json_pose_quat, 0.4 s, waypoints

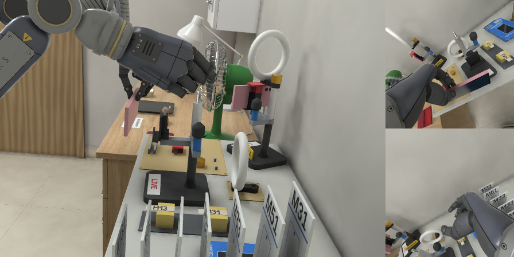R 633 -70 326, 36 78 -50, 91 -42 0, 23, tips 15 20 125, 15 73 126, 7 44 74, -10 40 66, -21 39 59. L 445 160 206, 0 -4 -100, -97 -23 1, 2, tips 15 -36 124, 25 -53 125, 6 -54 125, -10 -43 56, -22 -41 51. Camera 733 -658 453, -15 92 -35, 98 20 9
{"right": {"position": [0.633, -0.070, 0.326], "rotation": [0.270, -0.732, -0.465, -0.419], "gripper": 0.023, "thumb": [0.015, 0.020, 0.125], "index": [0.015, 0.073, 0.126], "middle": [0.007, 0.044, 0.074], "ring": [-0.010, 0.040, 0.066], "little": [-0.021, 0.039, 0.059]}, "left": {"position": [0.445, 0.160, 0.206], "rotation": [0.016, 0.785, -0.619, 0.013], "gripper": 0.002, "thumb": [0.015, -0.036, 0.124], "index": [0.025, -0.053, 0.125], "middle": [0.006, -0.054, 0.125], "ring": [-0.010, -0.043, 0.056], "little": [-0.022, -0.041, 0.051]}}

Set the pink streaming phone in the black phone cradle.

{"right": {"position": [0.633, -0.071, 0.326], "ring": [-0.010, 0.041, 0.066], "little": [-0.021, 0.039, 0.060]}, "left": {"position": [0.508, 0.110, 0.236], "rotation": [0.021, 0.790, -0.613, 0.022], "gripper": 0.000, "thumb": [0.020, -0.073, 0.104], "index": [0.019, -0.034, 0.116], "middle": [0.005, -0.037, 0.115], "little": [-0.021, -0.041, 0.051]}}
